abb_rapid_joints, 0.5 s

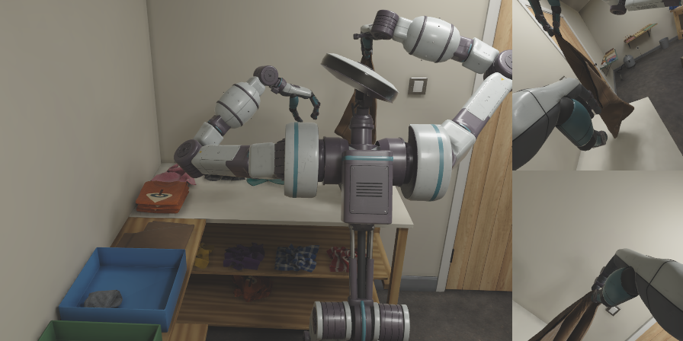R joints 151 43 -81 117 63 -88 65, 675 -86 1473, 51 -7 -86, 86 11 50, 0, tips 21 49 154, 29 68 155, 5 63 154. L joints 88 53 -32 116 104 -76 -16, 617 146 1215, 9 -27 -96, -27 92 -28, 41, tips 21 -27 153, 30 -89 154, 6 -88 154. Torso joints 447. Base. Camera -1295 239 1815, 91 6 -41, 6 -100 0
T_ROB_R: MoveAbsJ [151.1,43.4,-80.8,116.9,63.1,-87.7,64.8], vmax, fine, tool0;
T_ROB_R: g_MoveTo 0.0;
T_ROB_R: Set_thumb [21.4,49.3,154.3];
T_ROB_R: Set_index [29.0,68.2,155.4];
T_ROB_R: Set_middle [5.3,62.5,154.4];
T_ROB_L: MoveAbsJ [87.6,52.9,-32.4,116.2,104.0,-76.1,-16.2], vmax, fine, tool0;
T_ROB_L: g_MoveTo 40.7;
T_ROB_L: Set_thumb [21.5,-27.3,153.0];
T_ROB_L: Set_index [29.7,-88.7,154.5];
T_ROB_L: Set_middle [5.9,-88.2,154.3];
Set_torso [446.8];
Set_base [0.0,0.0,0.0];

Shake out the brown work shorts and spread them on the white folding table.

T_ROB_R: MoveAbsJ [152.1,42.6,-81.6,116.5,62.5,-90.2,64.7], vmax, fine, tool0;
T_ROB_R: g_MoveTo 0.2;
T_ROB_R: Set_thumb [25.3,86.2,137.7];
T_ROB_R: Set_index [28.8,44.2,144.6];
T_ROB_R: Set_middle [6.7,51.2,148.1];
T_ROB_L: MoveAbsJ [83.6,54.4,-33.4,113.9,106.7,-72.1,-2.9], vmax, fine, tool0;
T_ROB_L: g_MoveTo 40.4;
T_ROB_L: Set_thumb [21.4,-27.5,153.0];
T_ROB_L: Set_index [29.6,-88.7,154.1];
T_ROB_L: Set_middle [5.9,-88.8,154.3];
Set_torso [448.0];
